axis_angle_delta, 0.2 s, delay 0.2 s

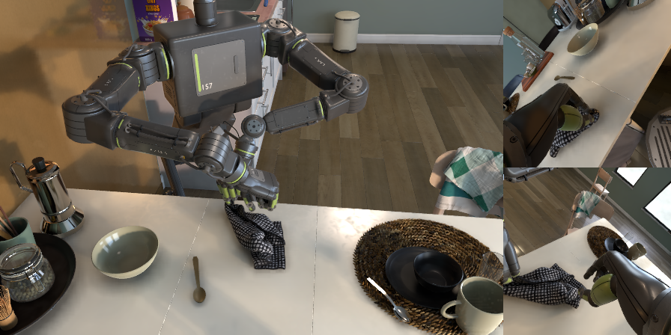R 502 -88 166, -14 2 -99, 29 96 -2, 9, tips 15 29 124, 15 64 125, 6 43 74, -10 40 66, -22 39 59. L 311 -87 48, 0 0 -100, -46 89 0, 0, tips 15 -41 125, 16 -55 127, 6 -45 63, -10 -43 56, -22 -41 51. Camera 1182 -425 814, -74 35 -58, 45 89 -4

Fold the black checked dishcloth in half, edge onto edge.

right position: 1.4 3.8 -6.3; rotation: 0.10 0.29 0.95 15.4; gripper: 1.2; thumb: 0.0 -0.2 0.0; index: 0.0 0.2 0.0; middle: 0.0 0.0 0.0; ring: 0.0 0.0 0.0; little: 0.0 0.0 0.0
left position: 0.0 0.0 0.0; thumb: 0.5 -3.9 -2.2; index: 0.9 4.1 -2.5; middle: 0.0 0.0 0.0; ring: 0.0 0.0 0.0; little: 0.1 0.0 0.1
